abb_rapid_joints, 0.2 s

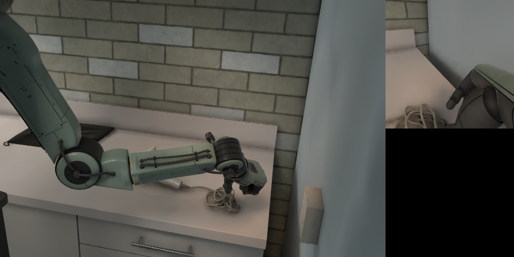R joints 70 20 80 37 -71 -12, 434 -500 83, 39 31 -87, 62 -79 0, 16, tips 20 32 148, 20 81 149, 8 52 90, -14 48 80. Torso joints 761. Camera -589 -576 671, 91 19 -37, 23 -97 4
MoveAbsJ [70.1,19.5,79.6,37.0,-70.5,-11.5], vmax, fine, tool0;
g_MoveTo 15.9;
Set_thumb [20.0,31.6,148.4];
Set_index [20.4,80.7,149.5];
Set_middle [8.2,52.4,90.0];
Set_ring [-13.5,48.0,79.8];
Set_torso [761.0];

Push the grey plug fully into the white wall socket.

MoveAbsJ [67.4,17.3,81.8,34.9,-70.5,-12.4], vmax, fine, tool0;
g_MoveTo 12.1;
Set_thumb [19.0,35.6,148.4];
Set_index [20.4,77.7,149.5];
Set_middle [8.1,53.2,89.7];
Set_ring [-13.5,47.9,79.8];
